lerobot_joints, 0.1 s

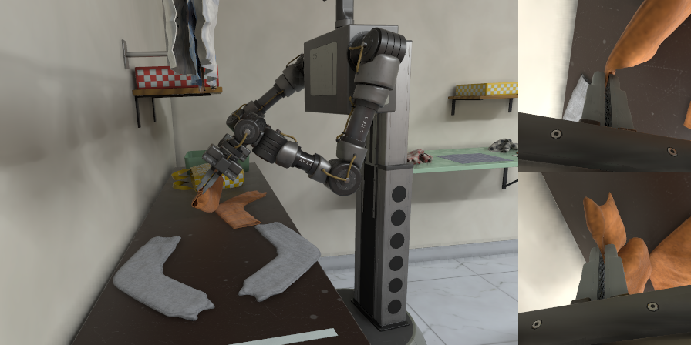R joints 53 21 -102 118 66 -97 135, 506 -82 913, 66 5 -75, -74 17 -65, 3. L joints 14 -1 -8 110 -3 -83 -85, 597 185 912, 65 -9 -75, -75 9 -66, 3. Torso joints 795. Base. Camera 693 1207 1162, -25 -95 -20, -96 26 -4
{"right_j1.pos": 52.5, "right_j2.pos": 20.8, "right_j3.pos": -101.6, "right_j4.pos": 118.2, "right_j5.pos": 66.4, "right_j6.pos": -96.7, "right_j7.pos": 134.7, "right_grip.pos": 3, "left_j1.pos": 14.1, "left_j2.pos": -1.2, "left_j3.pos": -8.1, "left_j4.pos": 110.1, "left_j5.pos": -3.0, "left_j6.pos": -83.3, "left_j7.pos": -85.2, "left_grip.pos": 3, "t1.pos": 794.7, "forward.pos": 0.0, "left.pos": 0.0, "turn_left.pos": 0.0}

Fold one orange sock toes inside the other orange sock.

{"right_j1.pos": 51.3, "right_j2.pos": 20.4, "right_j3.pos": -103.0, "right_j4.pos": 118.4, "right_j5.pos": 66.4, "right_j6.pos": -97.5, "right_j7.pos": 138.0, "right_grip.pos": 3, "left_j1.pos": 12.0, "left_j2.pos": 1.5, "left_j3.pos": -10.9, "left_j4.pos": 111.0, "left_j5.pos": -1.4, "left_j6.pos": -83.2, "left_j7.pos": -82.2, "left_grip.pos": 3, "t1.pos": 794.8, "forward.pos": 0.0, "left.pos": 0.0, "turn_left.pos": 0.0}
